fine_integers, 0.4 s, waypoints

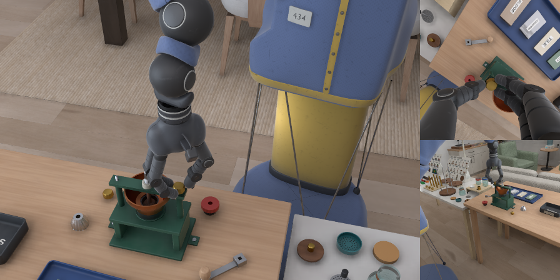R 725 -119 184, 0 0 -100, 71 -70 0, 18, tips 0 -21 176, 15 19 178, -15 20 178. Camera 1332 227 925, -68 -31 -67, -41 91 0
72530,-11943,18382,-28966,-12082,3,1760,0,-2061,17619,1517,1936,17793,-1517,1962,17769

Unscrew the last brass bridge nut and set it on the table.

72638,-11808,18536,-30964,-4973,52,2162,0,-2226,17586,1517,2114,17779,-1517,2163,17767
